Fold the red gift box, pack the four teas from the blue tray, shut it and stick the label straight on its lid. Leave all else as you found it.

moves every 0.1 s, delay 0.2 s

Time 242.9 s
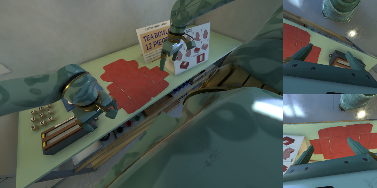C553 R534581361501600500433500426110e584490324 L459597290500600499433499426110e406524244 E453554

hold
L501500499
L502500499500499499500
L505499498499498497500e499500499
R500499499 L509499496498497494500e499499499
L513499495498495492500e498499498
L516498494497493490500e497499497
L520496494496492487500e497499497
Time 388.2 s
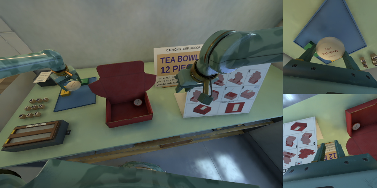C551 R542578319497595531401501488030e609506279 L388609353484598514438500422084e372535278 E506552

L520478451499510500500
L522479451499510500500
L526481454499510500500
L531483457499510500500
L538487461499509500500
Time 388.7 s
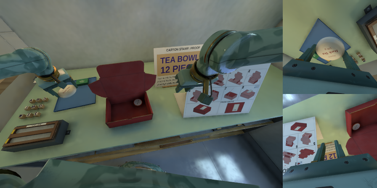C551 R542578319497595531401501488030e609506279 L399598329486598517425501434084e364535261 E506552

L543490464499509500500
L546492468499509500500e505490517
L547496473499509500500
L549502484499509500500
L552510494499510500500
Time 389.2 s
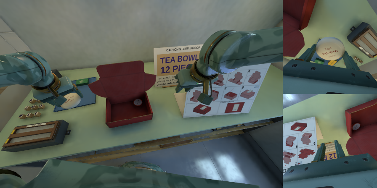C551 R542578319497595531401501488030e609506279 L417592313489598518416500446084e364534262 E506552

L553514502500510499500
L554517506500511499500
L555517507500511499500
L555517507500510499500
L555518507500510499500
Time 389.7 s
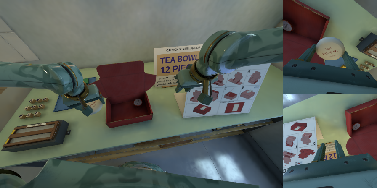C551 R542578319497595532401501488030e609506279 L446598311491598519407499463084e383529292 E506552

L552517507500510499500
L533510504
L514503501501503498500
hold
hold
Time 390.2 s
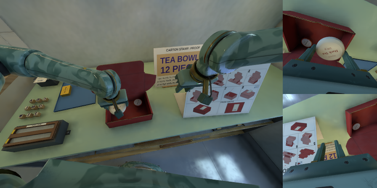C551 R542578319497595531401501488030e608506279 L468606315494598520403499476084e401533306 E506552

hold
hold
L498514499
L497529498500501500500
L498535499
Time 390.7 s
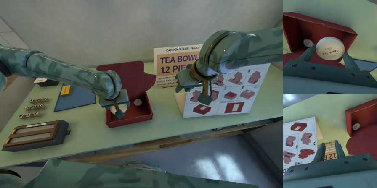C551 R542578319497595531401501488030e609506279 L468606315496598521403501477084e401534306 E506552

L499533499500501500500
L500531499500501500500
L500531499
L500526500
L500521500
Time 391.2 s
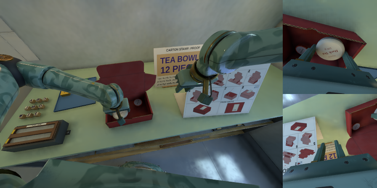C551 R542578319497595532401501488030e609506279 L468624314495598520402500478084e402547306 E506552

L500514499
L500509499500500500510
L500504499
L500501500
hold
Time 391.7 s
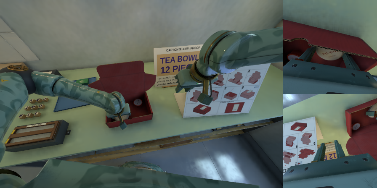C551 R542578319497595532401501488030e609506279 L468633314495598520402500478094e403552306 E506552

L500496500
L500478499
L499459499
L499449499
L498449499
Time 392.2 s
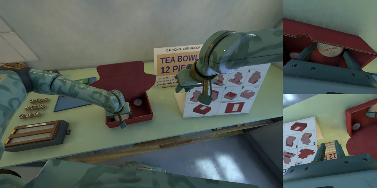C551 R542578319497595531401501488030e609506279 L467625314496598520402500478094e402546306 E506552

L488458498
L475469497
L460480495501499500500
L449490493
L443495493501499501500
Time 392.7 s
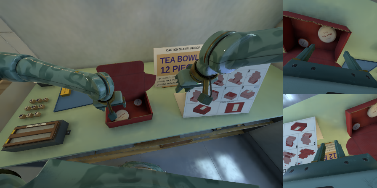C551 R542578319497595531401501488030e609506279 L458605313496598521402501478094e390534299 E506552

L442496494
L444497497500499501500
L445499502500498501500
L446503512
L449507521501499501500
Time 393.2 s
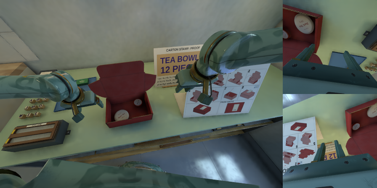C551 R542578319497595532401501488030e609506279 L433604311496598522403501477094e371536276 E506552

L451509527501499501500
L452509529501498501496
L454507531
L455505534501499501496
L456504536501499501500
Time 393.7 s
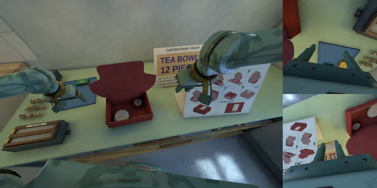C551 R542578319497595532401501488030e609506279 L404608324495597522403501474090e363538257 E506552

L456504538501499501496
L458504538e505498517
L458504538502499501497e507497521
L458503538502498501500
L458503538502498500496
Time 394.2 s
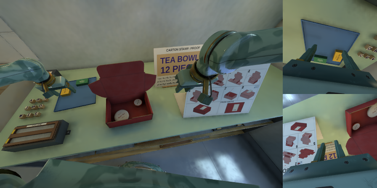C551 R542578319497595532401501488030e609506279 L381611343494597523404500473079e365538263 E506552

L458504538
L462503536
L476501523501499501500
L492500510
hold
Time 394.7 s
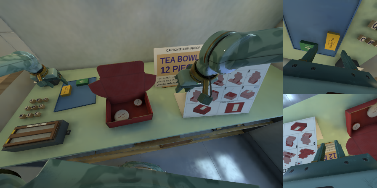C551 R542578319497595531401501488030e609506279 L361613360493597524404501471075e371539277 E506552

L501499500
L500502500500500500494
L499516501
L500531503500500500494
L500534503500500500495
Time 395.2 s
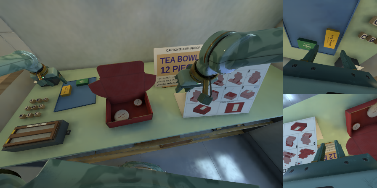C551 R542578319497595532401501488030e609506279 L361614360493597525404500471069e371540278 E506552

L500530502
L500525502
L500522501
L500513501e505504505
hold
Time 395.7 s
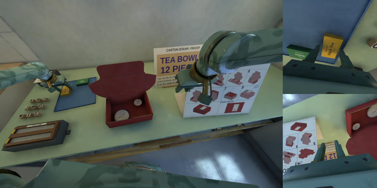C551 R542578319497595532401501488030e609506279 L361629362493597524404500471064e376546283 E506552

L500499500
L500500499500500500494
L499500499
L500499499500500500494
L500499499
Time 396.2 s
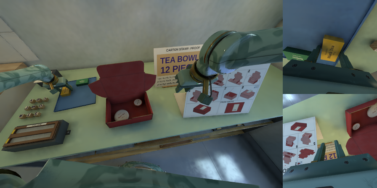C551 R542578319497595532401501488030e609506279 L361632362493597525404500471058e377548284 E506552

L500499500500500500494
L500500500
L500498499
L500488498
L500476498500500500494
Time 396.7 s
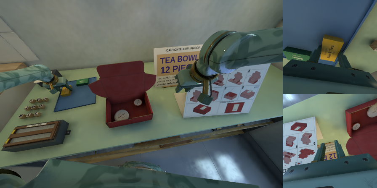C551 R542578319497595531401501488030e609506279 L360632362493597525404500471051e377547284 E506552

L501466497
L503461495
L508462491500503500500
L515466485500506500500
L525476477500511500500
